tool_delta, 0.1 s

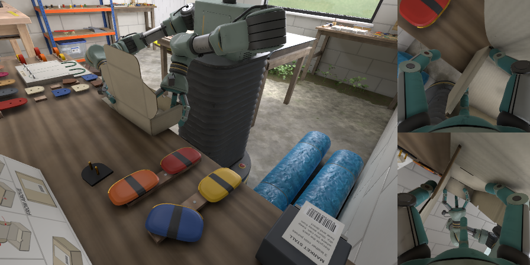R -257 385 750, 66 42 -62, 68 2 74, 102, tips 0 -63 146, 46 26 146, -53 31 147. L -82 386 602, -18 85 -49, -88 -36 -31, 93, tips 0 60 146, 49 -28 147, -42 -21 146. Base. Camera 1242, 4 59 81, 100 -6 0

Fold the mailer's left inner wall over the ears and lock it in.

R517501505501501499528t500504500i553510482m500500500 L502494510503501502503t500498501i500500500m505481500 B500500500
